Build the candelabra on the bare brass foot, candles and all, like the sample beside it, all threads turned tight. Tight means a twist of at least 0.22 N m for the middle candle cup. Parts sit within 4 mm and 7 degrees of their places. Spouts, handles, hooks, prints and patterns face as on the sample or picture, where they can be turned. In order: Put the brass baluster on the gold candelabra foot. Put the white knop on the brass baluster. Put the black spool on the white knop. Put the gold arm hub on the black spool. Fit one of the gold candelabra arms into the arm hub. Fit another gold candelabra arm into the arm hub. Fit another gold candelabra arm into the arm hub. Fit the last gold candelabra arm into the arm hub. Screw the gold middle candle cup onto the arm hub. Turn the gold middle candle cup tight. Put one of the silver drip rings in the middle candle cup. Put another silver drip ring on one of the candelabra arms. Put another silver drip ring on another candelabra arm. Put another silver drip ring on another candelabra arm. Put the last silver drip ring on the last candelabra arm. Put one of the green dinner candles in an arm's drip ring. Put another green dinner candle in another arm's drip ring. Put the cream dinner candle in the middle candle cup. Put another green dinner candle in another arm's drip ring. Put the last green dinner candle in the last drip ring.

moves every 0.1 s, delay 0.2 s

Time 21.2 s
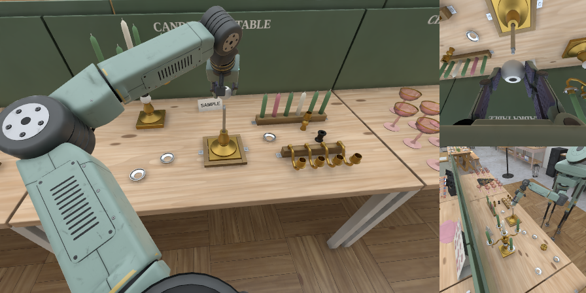C545 R504583397506584553401500511045e434553306

R500508500
R500516500
R500521500501500500500
R500519499
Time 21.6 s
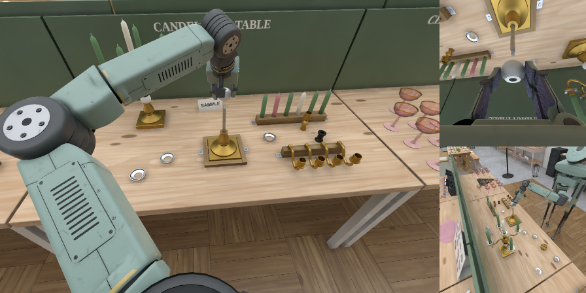C545 R504586397506585553401500511045e434553306

R500518499
R500517500
R500521500
R500527500
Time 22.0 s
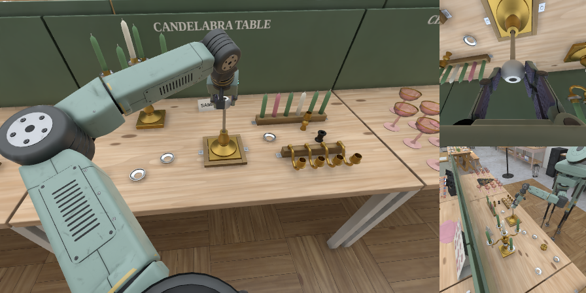C545 R504594397506584554401500511045e432557306

R500535500
R500541500
R500541500e497521502
R500536500e498520502
